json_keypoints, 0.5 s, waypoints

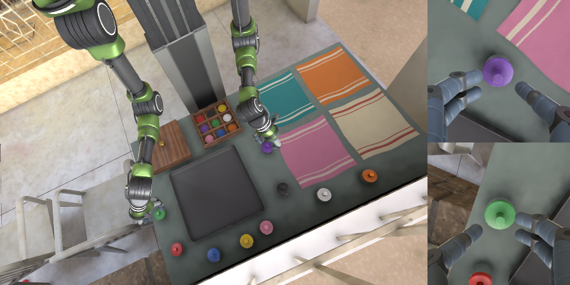R 467 -418 83, 0 0 -100, -47 88 0, 39, tips 0 -29 146, 12 28 147, -12 27 147. L 413 140 84, 0 0 -100, 87 50 0, 40, tips 0 29 146, 12 -28 147, -12 -28 147. Base. Camera 771 -46 1081, -43 -2 -90, 40 90 -20
{"right": {"points": [467.6, -417.7, 203.0, 481.2, -444.2, 83.0, 453.5, -391.6, 82.9], "thumb": [0.0, -28.8, 145.8], "index": [11.5, 28.1, 147.0], "middle": [-11.5, 27.4, 146.5]}, "left": {"points": [413.2, 140.2, 203.5, 438.6, 155.2, 83.4, 386.7, 125.4, 83.6], "thumb": [0.0, 29.1, 145.9], "index": [11.5, -27.9, 146.6], "middle": [-11.5, -27.9, 146.6]}, "base": [0.0, 0.0, 0.000]}

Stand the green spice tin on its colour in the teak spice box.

{"right": {"points": [467.2, -417.6, 169.0, 481.2, -444.6, 49.0, 453.5, -391.3, 48.9], "thumb": [0.0, -29.6, 145.1], "index": [11.5, 29.1, 146.1], "middle": [-11.5, 27.7, 146.0]}, "left": {"points": [413.1, 140.0, 169.5, 438.5, 155.4, 49.5, 386.9, 125.3, 49.6], "index": [11.5, -28.6, 146.2], "middle": [-11.5, -28.6, 146.2]}, "base": [-0.4, -0.3, 0.000]}
